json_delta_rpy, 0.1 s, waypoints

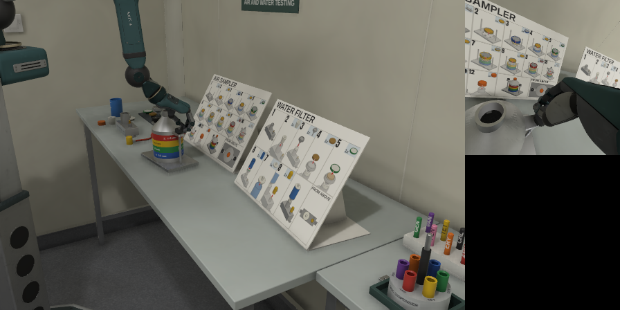R 402 -374 995, 29 8 -95, 31 -95 1, 0, tips 26 51 117, 23 58 124, 5 61 124. Base. Camera -799 -1025 1412, 87 34 -36, 36 -93 0

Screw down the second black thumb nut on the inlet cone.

{"arm": {"position": {"x": -5.4, "y": 4.8, "z": -1.7}, "rotation": {"roll": 0.3, "pitch": 0.7, "yaw": 0.2}, "grip": 0.60, "thumb": {"thumb_x": -16.2, "thumb_y": -47.9, "thumb_z": 6.0}, "index": {"index_x": 0.9, "index_y": 19.3, "index_z": 1.3}, "middle": {"middle_x": 1.0, "middle_y": 16.8, "middle_z": 0.9}}, "base": {"forward": 0.2, "left": 0.0, "turn_left": 0.0}}
